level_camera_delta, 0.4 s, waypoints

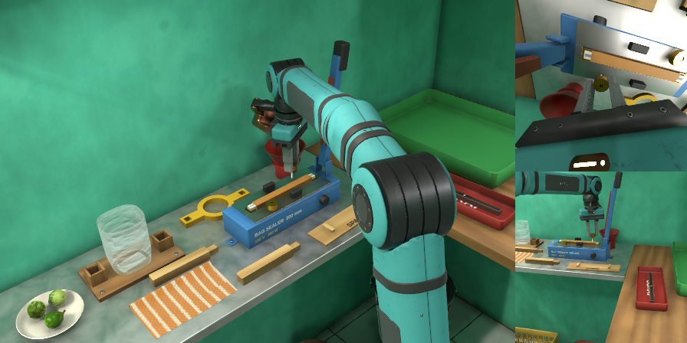R 34 710 1152, 0 100 0, -42 0 -91, 26. Camera 1656, -4 53 84, 100 7 0

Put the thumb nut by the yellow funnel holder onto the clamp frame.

R500504500500500500494
